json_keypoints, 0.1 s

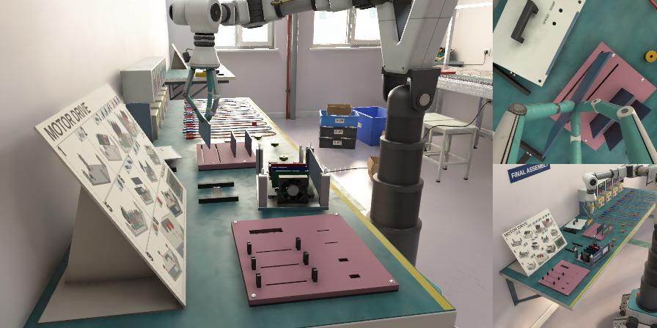R 543 -195 126, 4 0 -100, -100 0 -4, 0, tips 0 -6 198, 3 4 199, -4 4 198. Base. Camera 745 906 361, -27 -91 -32, -96 29 -1
{"arm": {"points": [537.2, -194.3, 246.3, 552.6, -194.6, 126.9, 532.6, -194.6, 126.0], "thumb": [0.0, -6.0, 197.8], "index": [2.5, 3.7, 198.6], "middle": [-4.2, 3.6, 197.8]}, "base": [0.0, 0.0, 0.000]}

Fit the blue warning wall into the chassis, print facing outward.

{"arm": {"points": [529.7, -167.2, 258.4, 570.2, -159.0, 140.0, 499.5, -177.7, 137.1], "thumb": [0.0, 24.0, 183.1], "index": [-33.3, -18.5, 174.6], "middle": [31.6, -18.4, 175.5]}}
